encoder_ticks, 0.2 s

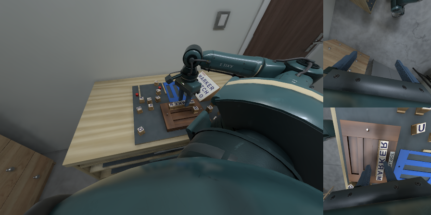R joints 103 103 -99 131 -89 95 -46, 275 -411 85, 0 1 -100, 96 -27 -1, 36. L joints 100 89 -86 114 -84 102 -82, 348 430 147, 1 -1 -100, -95 30 -1, 110. Torso joints 367. Base. Head -46 46. Camera 85 -58 436, 48 -50 -72, -72 -69 0
3221,3216,922,3534,1035,3126,1520,36,3181,3064,1074,3345,1090,3207,1114,110,367,0,0,2048,1523,2568

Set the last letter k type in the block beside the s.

3198,3052,923,3450,1043,3087,1363,36,3181,3064,1074,3345,1091,3207,1114,110,367,0,0,2048,1524,2568
